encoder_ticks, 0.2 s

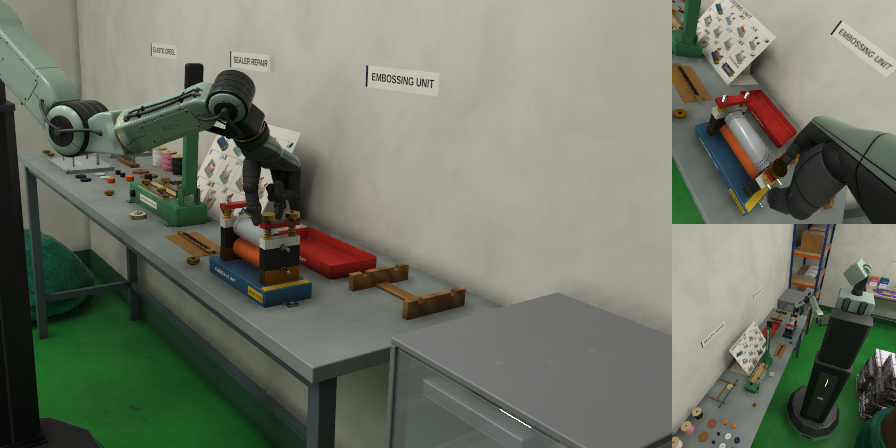R joints -32 43 67 37 -100 -69, 560 443 183, 0 -1 -100, -35 93 -1, 24, tips 19 27 149, 19 88 150, 8 53 90, -13 48 80. Torso joints 688. Base. Camera 1737 -221 534, -79 55 -26, 57 82 3
1687,2537,2814,2465,910,1263,24,19,27,149,19,88,150,8,53,90,-13,48,80,688,0,0,2048

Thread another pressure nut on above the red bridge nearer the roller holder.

1706,2548,2794,2468,910,1242,24,20,26,149,18,88,151,8,53,90,-13,48,80,687,0,0,2048
